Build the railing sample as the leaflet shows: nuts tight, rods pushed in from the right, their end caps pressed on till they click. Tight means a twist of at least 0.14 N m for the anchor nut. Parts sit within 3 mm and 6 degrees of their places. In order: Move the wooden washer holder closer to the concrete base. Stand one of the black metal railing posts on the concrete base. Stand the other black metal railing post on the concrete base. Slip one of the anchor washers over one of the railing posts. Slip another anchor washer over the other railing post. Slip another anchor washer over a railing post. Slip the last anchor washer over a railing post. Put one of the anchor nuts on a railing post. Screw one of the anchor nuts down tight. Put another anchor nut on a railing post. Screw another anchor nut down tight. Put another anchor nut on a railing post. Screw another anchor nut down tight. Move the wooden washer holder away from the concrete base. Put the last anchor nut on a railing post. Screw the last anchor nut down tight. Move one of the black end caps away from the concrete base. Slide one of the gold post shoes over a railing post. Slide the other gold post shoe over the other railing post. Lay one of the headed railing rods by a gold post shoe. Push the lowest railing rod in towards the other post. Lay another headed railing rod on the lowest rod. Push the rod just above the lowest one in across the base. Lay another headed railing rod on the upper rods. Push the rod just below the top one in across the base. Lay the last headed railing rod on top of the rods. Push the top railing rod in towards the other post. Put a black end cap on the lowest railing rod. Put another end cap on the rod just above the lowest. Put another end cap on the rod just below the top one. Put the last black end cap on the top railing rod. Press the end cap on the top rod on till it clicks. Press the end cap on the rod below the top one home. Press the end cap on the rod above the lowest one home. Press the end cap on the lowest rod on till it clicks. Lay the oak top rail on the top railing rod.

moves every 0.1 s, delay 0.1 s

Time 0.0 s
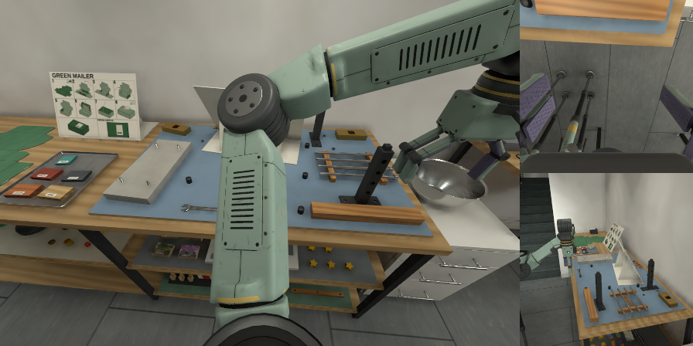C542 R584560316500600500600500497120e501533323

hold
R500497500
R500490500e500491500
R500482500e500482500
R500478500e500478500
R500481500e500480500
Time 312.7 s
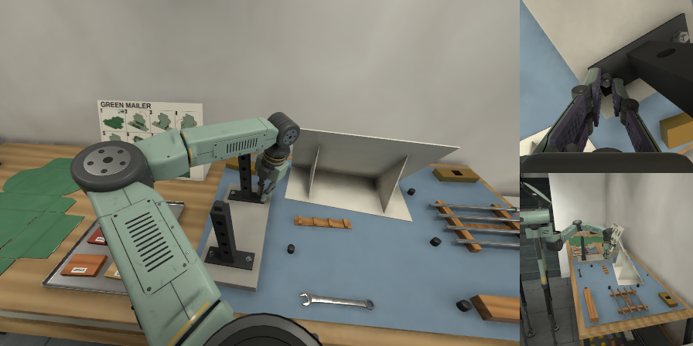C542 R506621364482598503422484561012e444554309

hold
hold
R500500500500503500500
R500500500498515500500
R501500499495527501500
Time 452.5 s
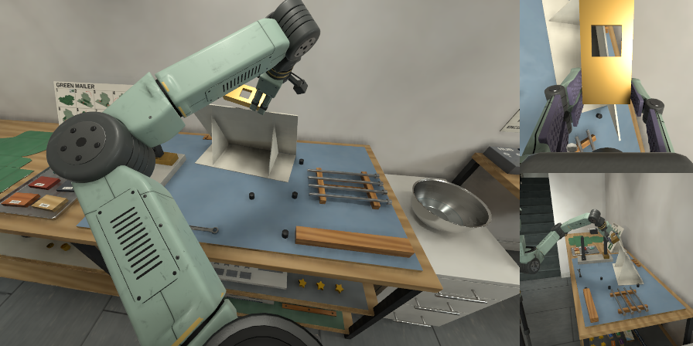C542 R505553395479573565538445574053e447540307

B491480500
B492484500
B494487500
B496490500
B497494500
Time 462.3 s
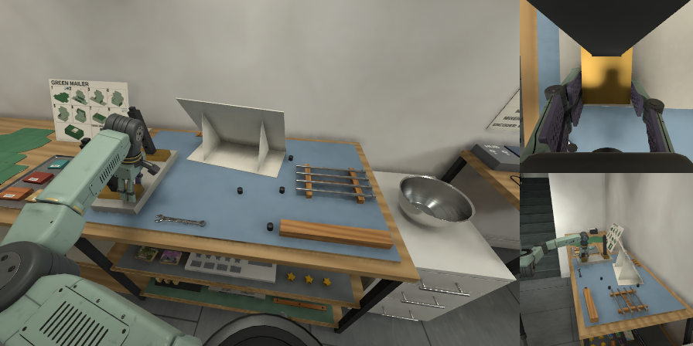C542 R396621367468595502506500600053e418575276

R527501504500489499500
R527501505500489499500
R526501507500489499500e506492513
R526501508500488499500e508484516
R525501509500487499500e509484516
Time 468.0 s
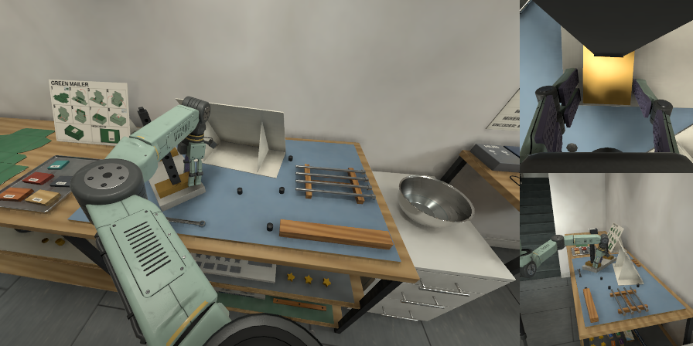C542 R438621385475595482440500580066e440562307

R505483503500500500464
R512475503500501500500
R521471503500502500500
R534479499500504499500
R547491495500507497500
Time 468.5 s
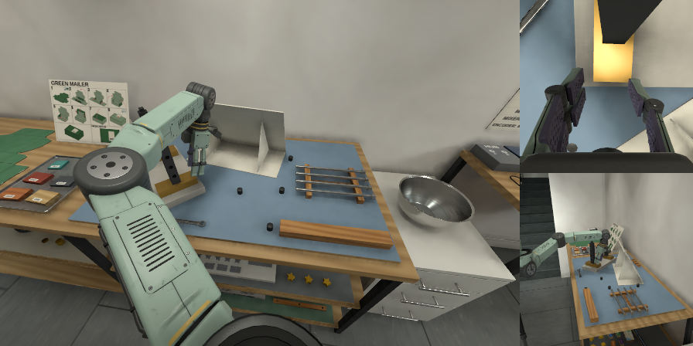C542 R445609387475595482442500581049e443557309

R553497494499508497500
R554497494499507497500
R554497493500507497500
R552498493500507497500
R554498493500508497500
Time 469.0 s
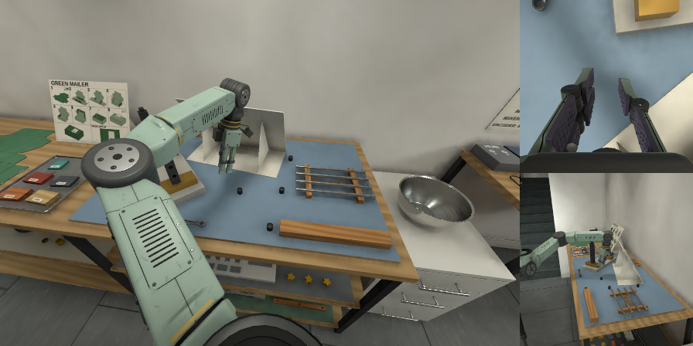C542 R474607383478596486454502589030e446554311

R553498493500508497500
R552499493500507497500
R554499494500507497500
R553499494500507497500
R553500494501508497500
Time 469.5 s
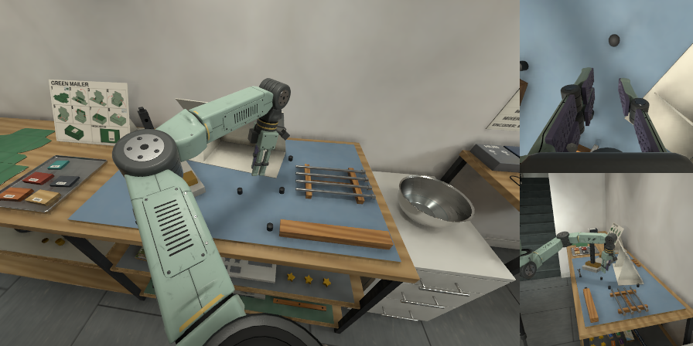C542 R503606379480597489468504594030e455553317

R552501493501508497500
R553501493500508497500
R553501494500507498500
R553502494501507498500
R552503493501508497500
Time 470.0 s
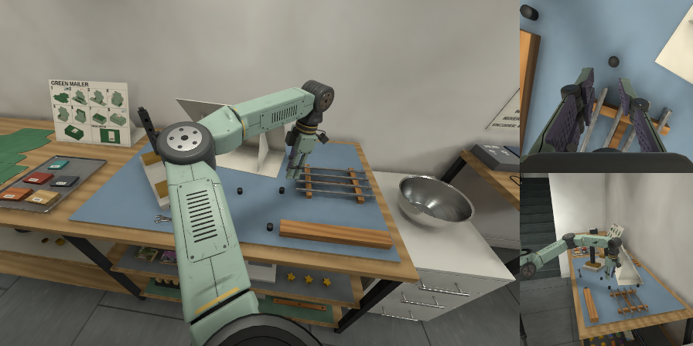C542 R532607376483598493482504598030e469554325

R553504493501508497500
R553505494501508498500
R553505494501508498500
R552507493501507498500
R552508493502507498500
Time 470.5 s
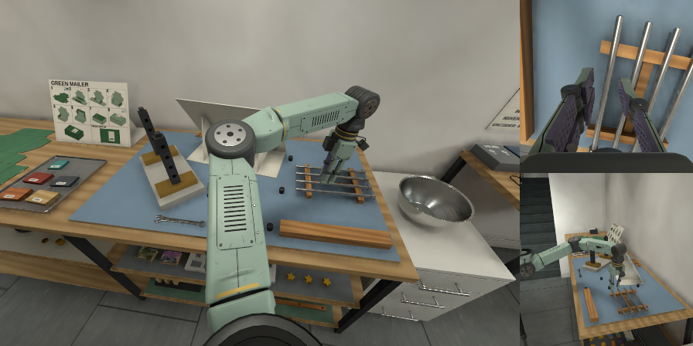C542 R561609372486599496497503600030e488555331

R552509494502508498500
R550510494501508498500
R544510494501507498500
R538510495502506498500
R527507497501504498500
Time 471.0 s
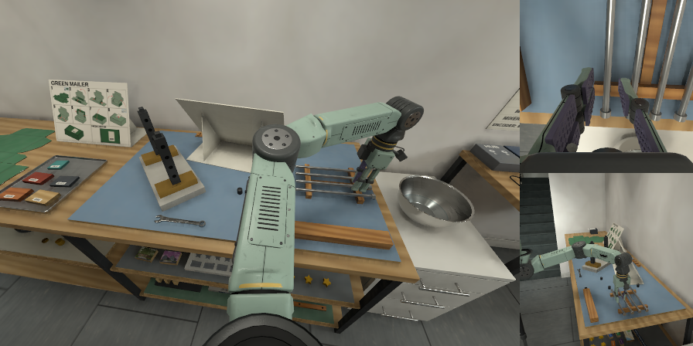C542 R588614369488599500510501599030e510559333

R518505498
R509503499501501499500
R504501500
R501500500
hold
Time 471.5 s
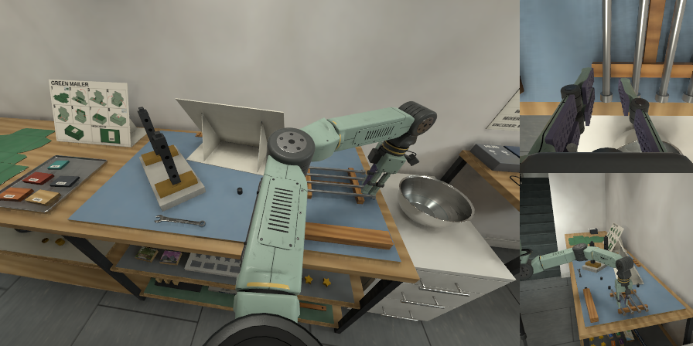C542 R595617368490599501514500599030e518561333

hold
hold
R494503501
R486507502
R478511503
R473515504
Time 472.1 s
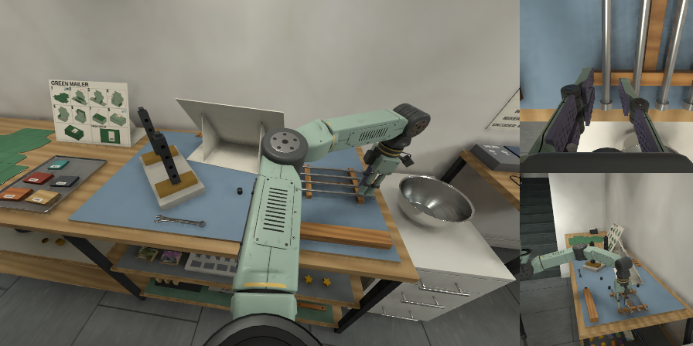C542 R591619368490599502514500599030e514561333

R480517503
R491518501
R497514500
R499510500
hold
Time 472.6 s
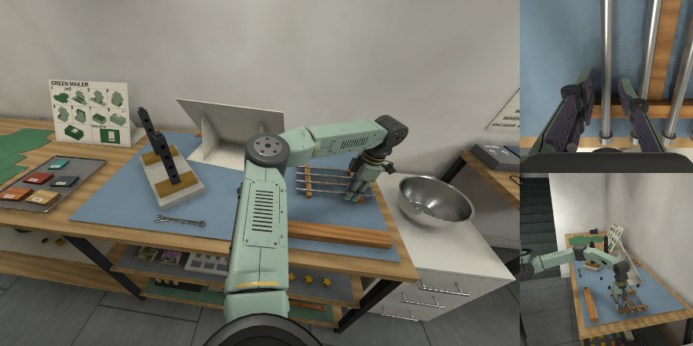C542 R583627369490599502514500599030e506565334

R500502500
R500500500500500500470
hold
hold
hold
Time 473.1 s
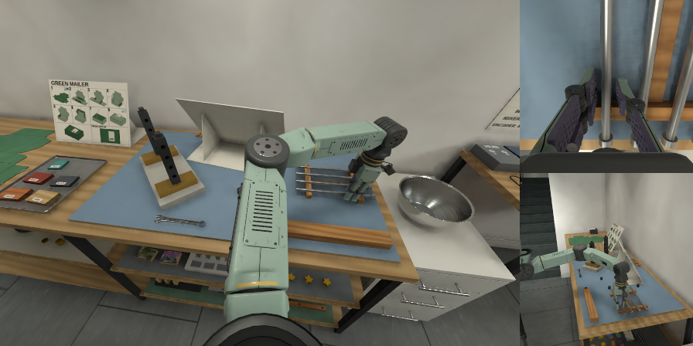C542 R583628370490599502514500599019e506565334

hold
hold
hold
hold
hold
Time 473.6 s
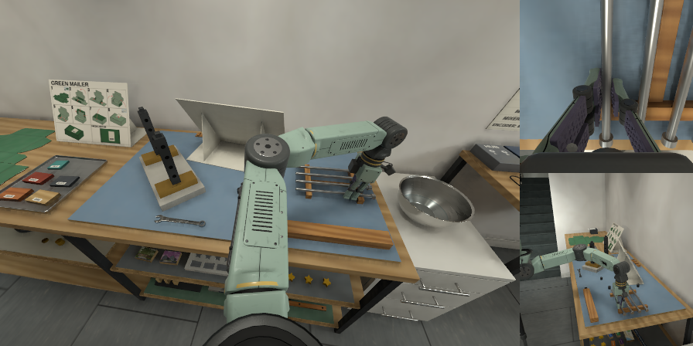C542 R583628370490599502514500599011e506565334

hold
hold
hold
R500493500
R500486500
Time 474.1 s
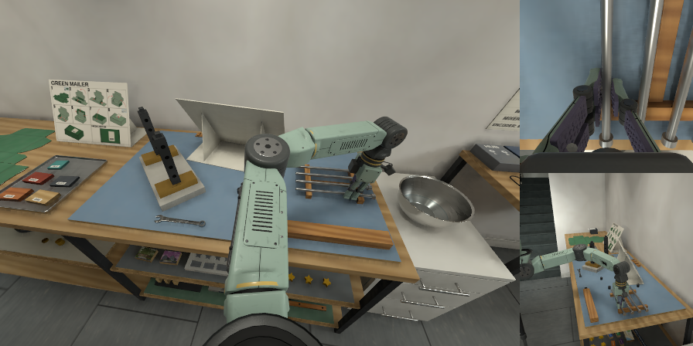C542 R583627369490599501514500599010e506565334

R499478498
R499472494
R498470484
R497473475
R496479473
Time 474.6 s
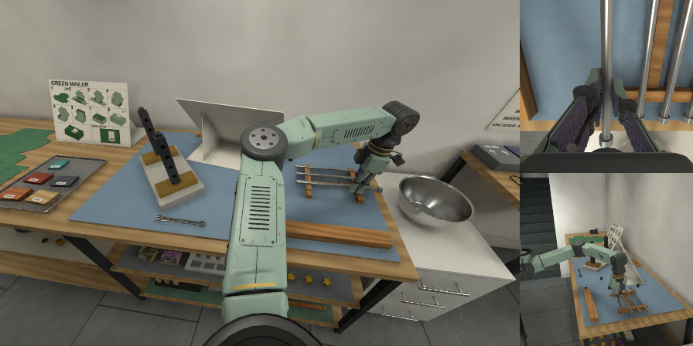C542 R583616366490600502514499599010e504559333

R496487477499500501500e493495499
R498494483
R499498489
hold
hold
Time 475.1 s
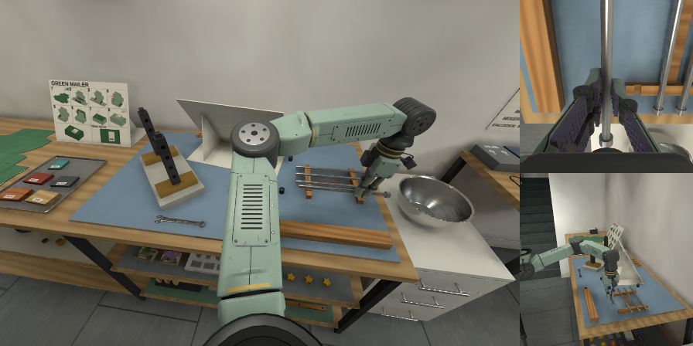C542 R581609355490599501514500599010e500556332

R500500500
hold
hold
B500502500
B500504500
B500507500
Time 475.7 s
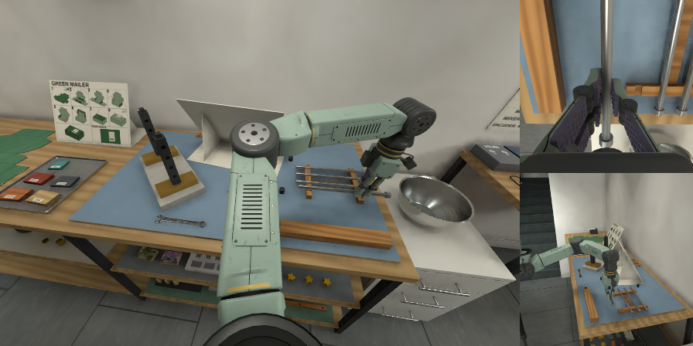C542 R581609355489599501514500599010e500556332

B500509500
B500512500
B499515500
B499518500
B499520500
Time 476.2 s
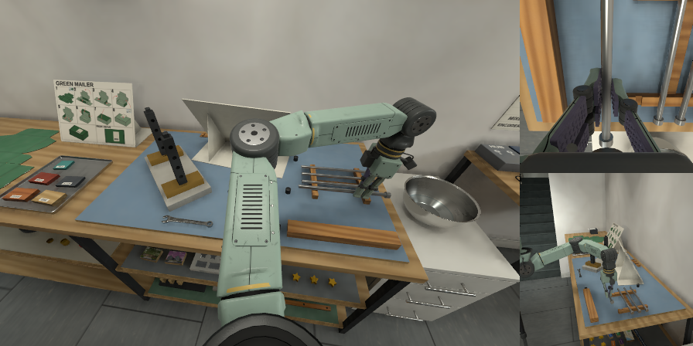C542 R581609355489599501514500599010e501556332

B500522500
B500525500
B499528500
B499530500
B499531500
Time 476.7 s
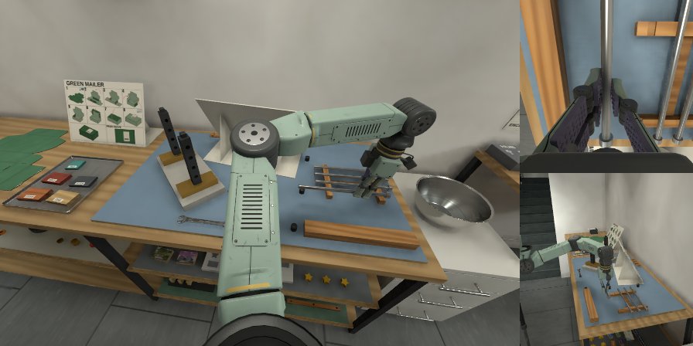C542 R581609355489599501514500599010e500556332

B499533500
B499535500
B499536500
B499539500
B499541500
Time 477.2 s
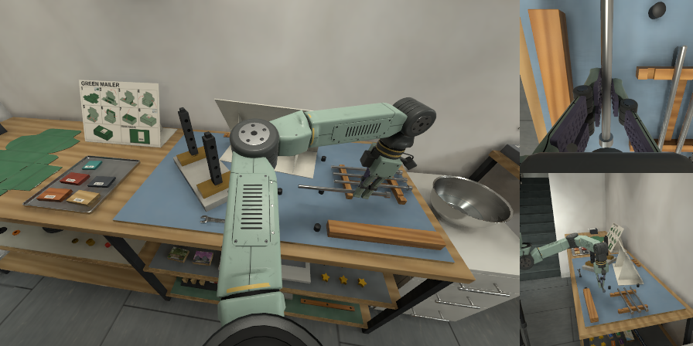C542 R581609355489599501514500599010e502556332

B499542500
B499543500
B499543500
B499543500
B499545500
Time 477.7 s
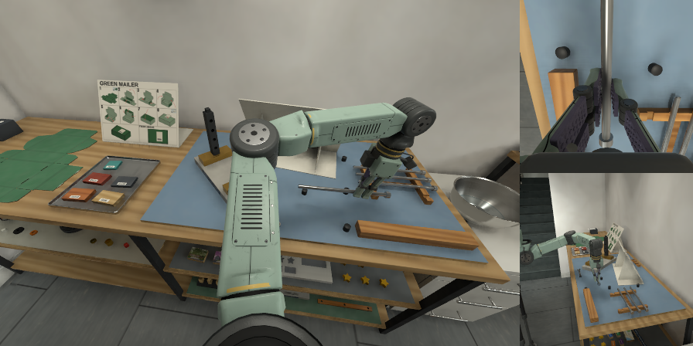C542 R581609355490599501514500599010e503556332

B499544500
B499545500
B499546500
B499545500
B498544500
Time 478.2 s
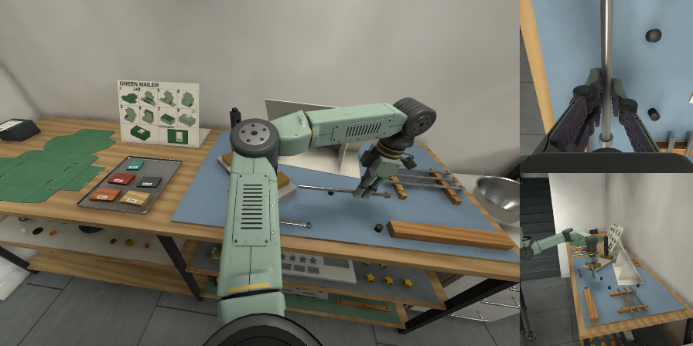C542 R581609355490599501514500599010e503556332

B498544500
B499545500
B499544500
B499542500
B499541500
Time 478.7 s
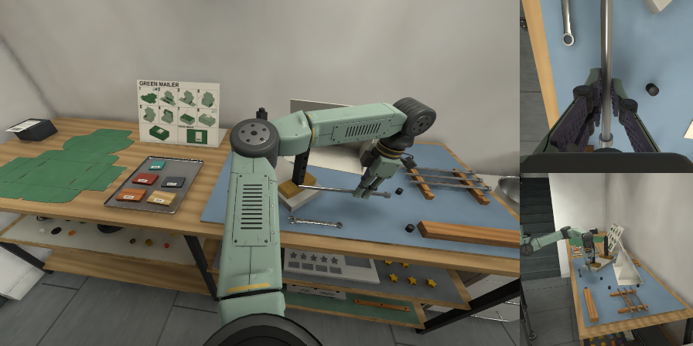C542 R581609355490599501514500599010e503556332

B499539500
B499538500
B499536500
B499536500
B499533500
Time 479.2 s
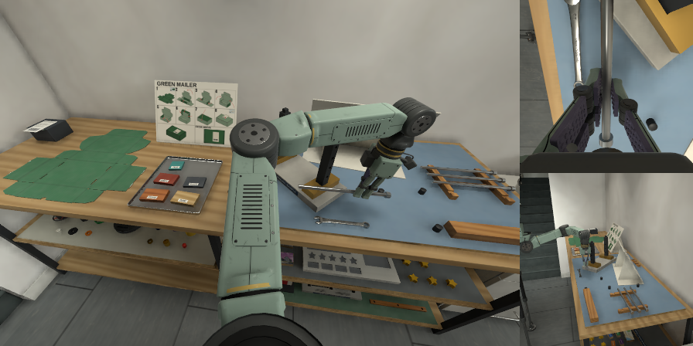C542 R581609355490599501514500599010e502556332

B499532500
B499530500
B500527500
B500524500
B499522500
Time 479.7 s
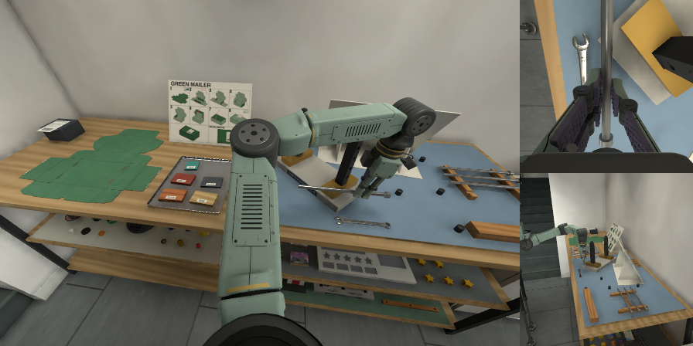C542 R581609355490599501514500599010e502556332

B499520500
B499518500
B500516500
B500512500
B500509500
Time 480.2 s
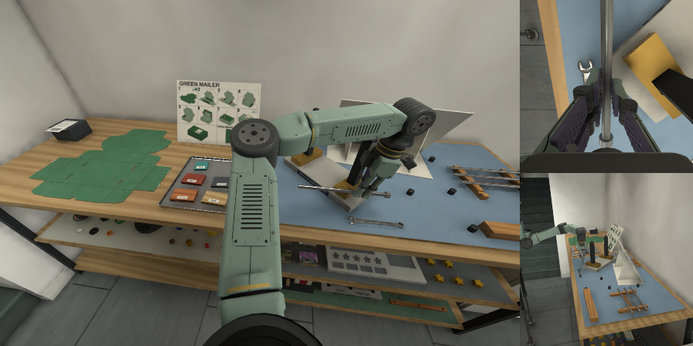C542 R581609355490599501514500599010e501556332

B500506500
B500504500
hold
hold
hold
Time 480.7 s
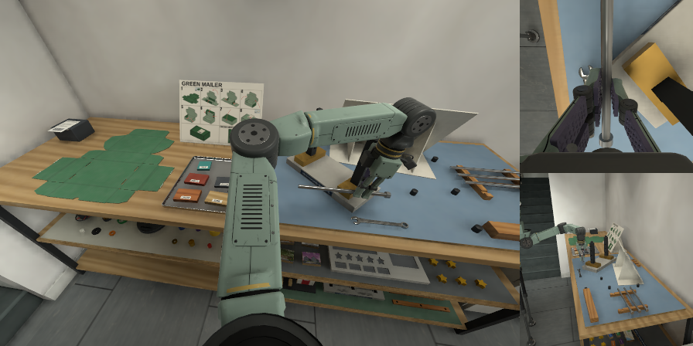C542 R581609355490599501514500599010e500556332

R505497496502503498500
R510494491505507495500
R515491486507510493500
R518489483507511491500
R519489484508512491500
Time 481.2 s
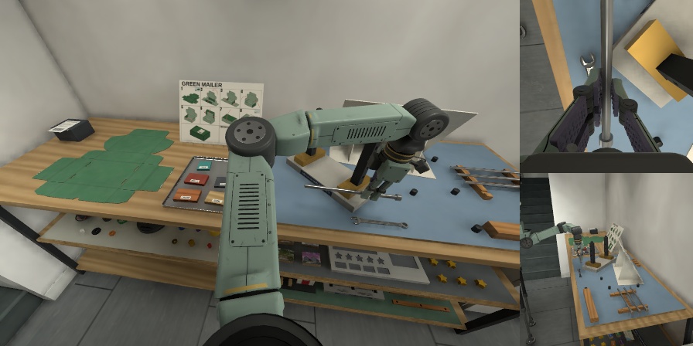C542 R587607350498599510525491596010e499554332

R519490484509513491500
R519491483510512491500
R519491483510512492500
R519492483510512493500
R520494483511512493500
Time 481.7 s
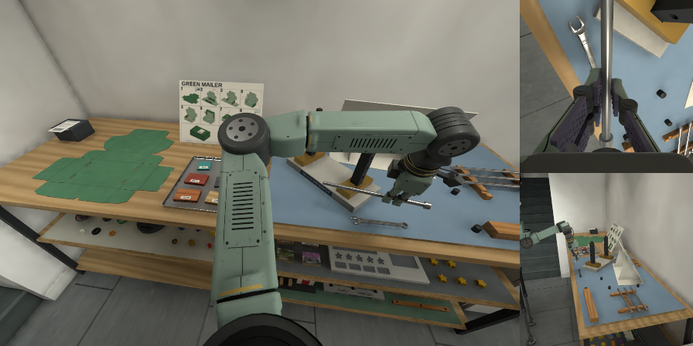C542 R597601341518595526543469585010e496552331

R521496483511512493500
R521497482512512493500
R519499483512511493500
R519501482513511494500
R519504483513510495500
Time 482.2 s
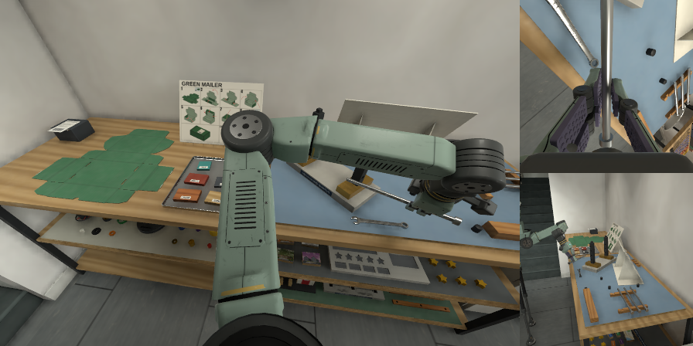C542 R608600331537584540554445564010e498551331

R518507484513510495500
R515508486511509495500
R511506489508507497500
R506503494505504498500
R503501498
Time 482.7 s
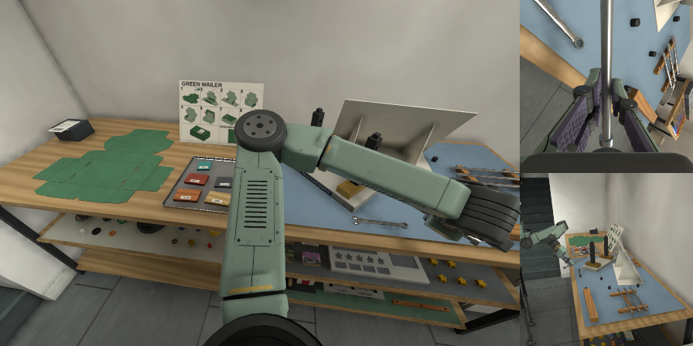C542 R616603324550571549558430542010e503550331

hold
hold
hold
R500504504
R501509509
R503513513
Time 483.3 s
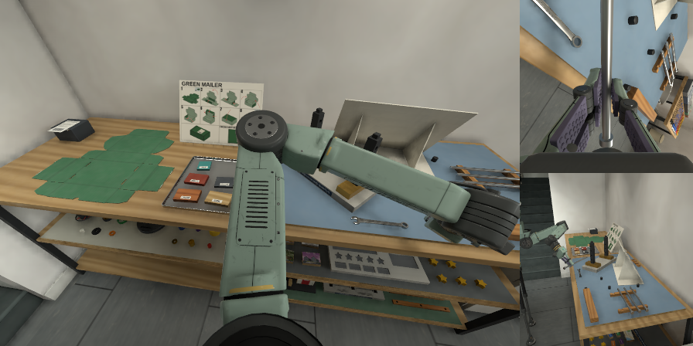C542 R617604325551571549557430542010e504551331

R504514515501501500500
R503512514
R501510512
R498506510
R496502507
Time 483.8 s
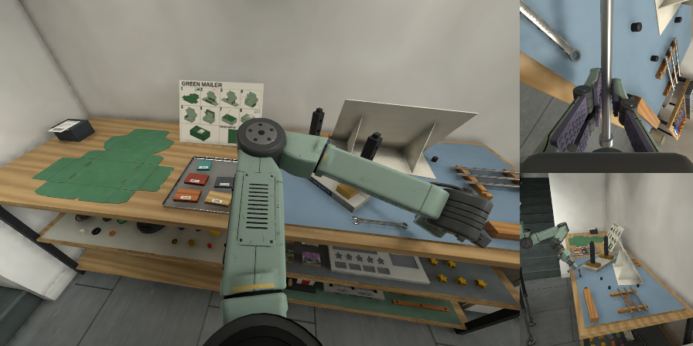C542 R618611332551570549558429541010e503556333

hold
R499499501
hold
hold
R496500506
R491500512
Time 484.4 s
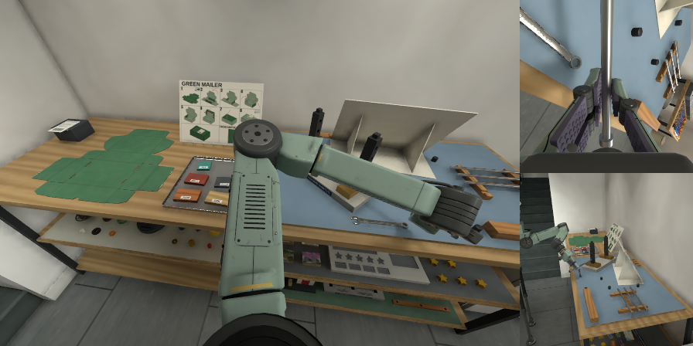C542 R617611334551570549558429541010e501556333

R484500522
R479499529
R475500534
R475500535
R475500535
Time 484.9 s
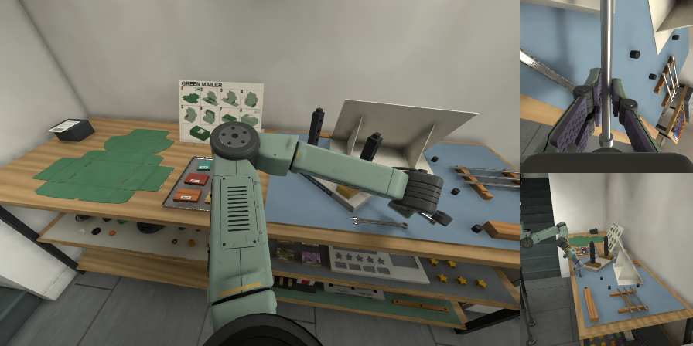C542 R608611346551570549558429541010e488557332

R476499533
R480499528
R484500523
R489500515
R493500509
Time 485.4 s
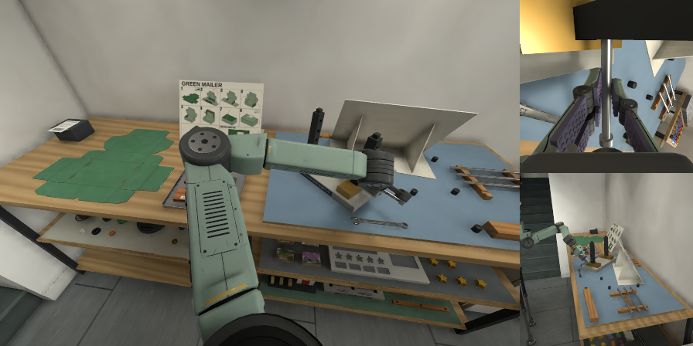C542 R597611363551570549558429541010e475558329

R497499504
R499500501500500500515
hold
hold
hold
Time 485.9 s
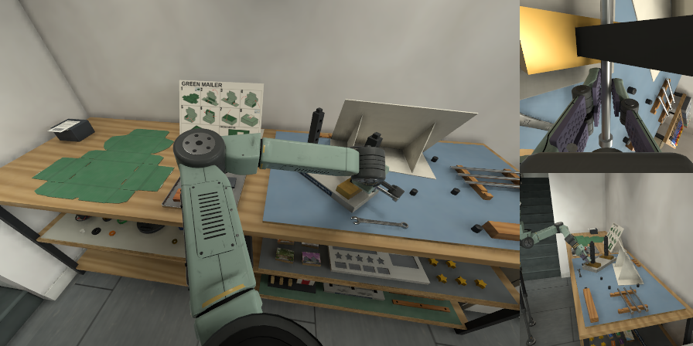C542 R595611365551570549558429541015e473559328

hold
hold
hold
hold
R497496497
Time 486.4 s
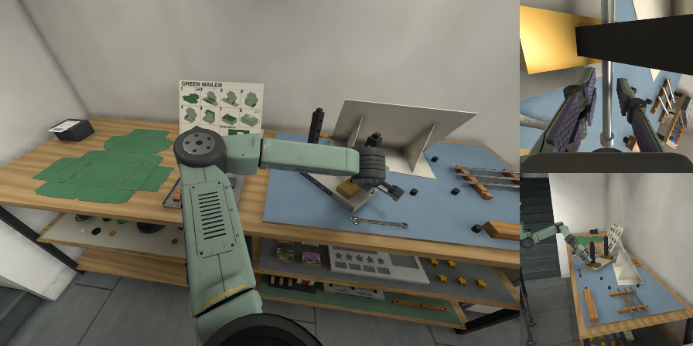C542 R595611365551570549558429541025e474559328

R493490493
R487482488
R482477486
R478478495
R475484508
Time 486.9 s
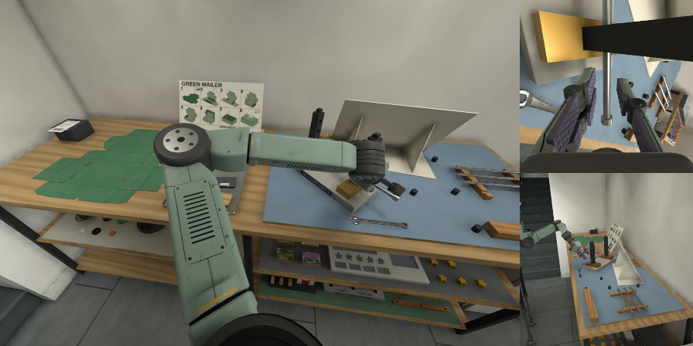C542 R588603360552570549558429540025e468554325

R475493521
R476498530
R479500530
R483500525
R487500519
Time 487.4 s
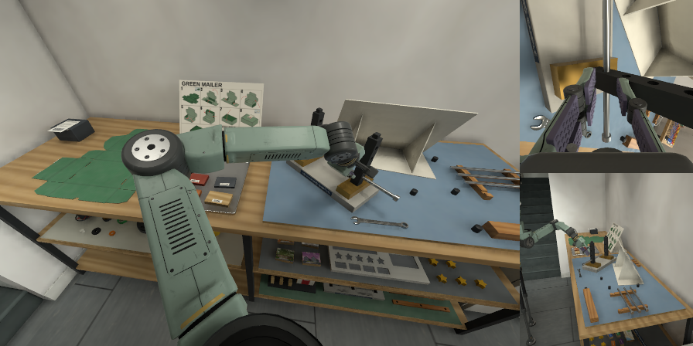C542 R576600372552570549558429541025e457554319

R491500513
R495500507
R498500503
R499500501
hold
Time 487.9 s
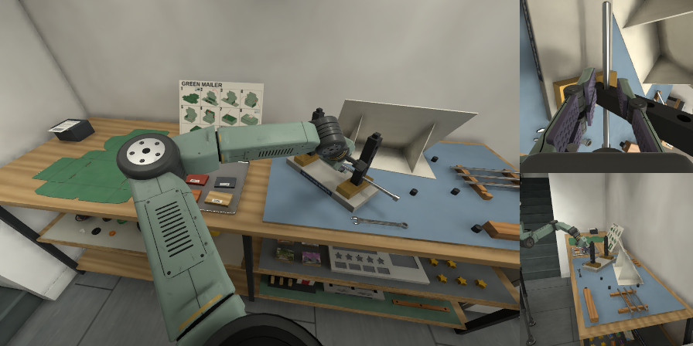C542 R572600378551570549558429541025e455556318

hold
hold
R504505503
R508510507
R512516511
R514520514
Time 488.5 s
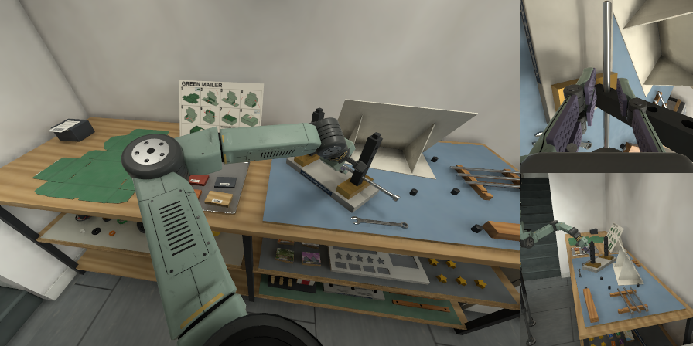C542 R574602379551570549558429541025e457557320

R513518512
R511515510500499500500
R507510507
R504506505
R502503502
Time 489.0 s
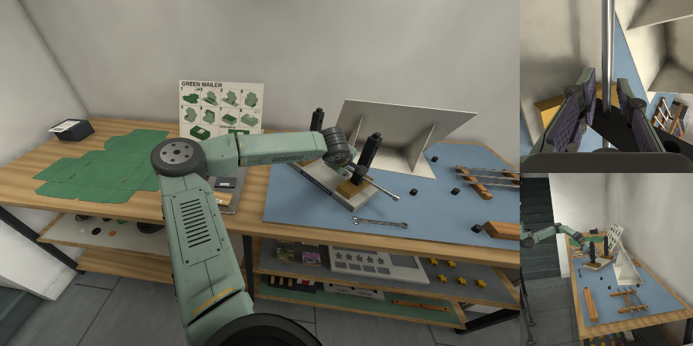C542 R580611385551570549558429541025e464562325

R501501500
hold
R500500500500500500474
hold
hold
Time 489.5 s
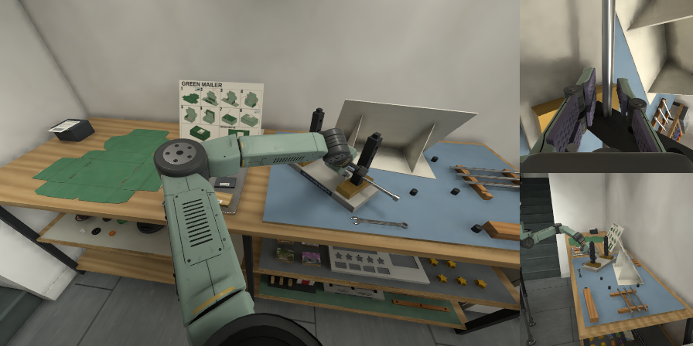C542 R581612386551570550558429541025e464563325

hold
hold
R500500500
hold
hold
